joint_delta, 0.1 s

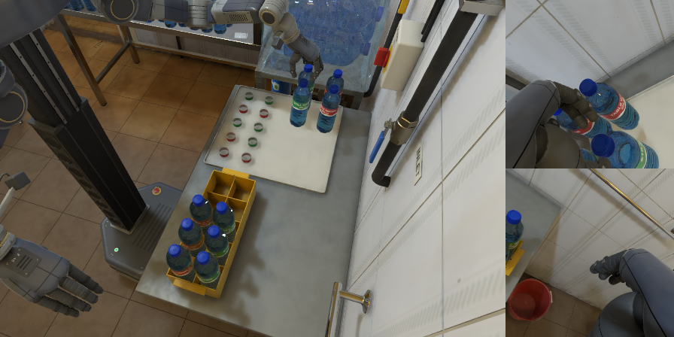R joints 88 63 -50 109 69 -97 2, 400 -429 358, 0 0 -100, 100 0 0, 96, tips 15 -12 123, 21 106 124, 4 106 125, -13 107 122, -28 104 102. L joints 61 62 -63 79 44 -72 19, 586 417 244, 0 -1 -100, -97 -23 0, 43, tips 15 -18 124, 23 -76 125, 6 -76 125, -10 -40 66, -21 -39 59. Torso joints 729. Base. Camera 790 -457 995, -23 51 -83, 92 40 -1

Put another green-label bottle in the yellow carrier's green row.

L503497500489494508494499t500501500i500500500m500500500l500500500 B500500500
